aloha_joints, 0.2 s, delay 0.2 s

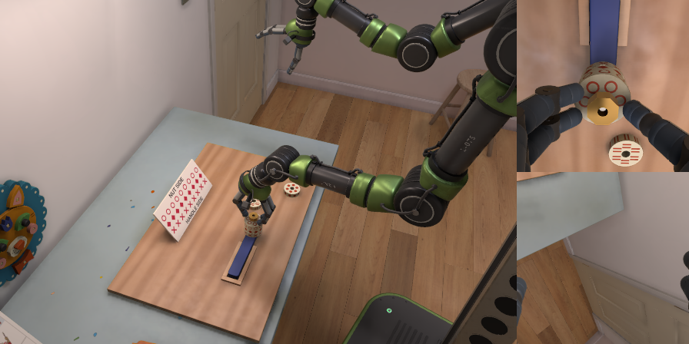R joints -5 38 72 0 -108 0, 768 -155 366, 65 6 -76, 75 8 65, 126, tips 0 -75 146, 12 74 147, -12 74 147. L joints 3 4 79 -9 -44 -167, 550 259 104, 0 0 -100, 98 22 0, 33, tips 0 26 146, 12 -24 147, -12 -24 147. Torso joints 836. Base. Camera 57 984 1083, 41 -61 -68, -81 -58 3
[0.056, 0.067, 1.384, -0.153, -0.761, -2.908, 0.26, 0.000, 0.026, 0.146, 0.012, -0.024, 0.147, -0.012, -0.024, 0.147, -0.095, 0.659, 1.251, -0.001, -1.892, -0.004, 1.00, 0.000, -0.075, 0.146, 0.012, 0.074, 0.147, -0.012, 0.074, 0.147, 0.836, 0.000, 0.000, 0.000]

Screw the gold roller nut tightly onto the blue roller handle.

[0.005, 0.088, 1.365, -0.437, -0.871, -2.433, 0.31, 0.000, 0.029, 0.146, 0.012, -0.026, 0.147, -0.012, -0.028, 0.147, -0.095, 0.659, 1.250, -0.001, -1.891, -0.005, 1.00, 0.000, -0.075, 0.146, 0.012, 0.074, 0.147, -0.012, 0.074, 0.147, 0.836, 0.000, 0.000, 0.000]
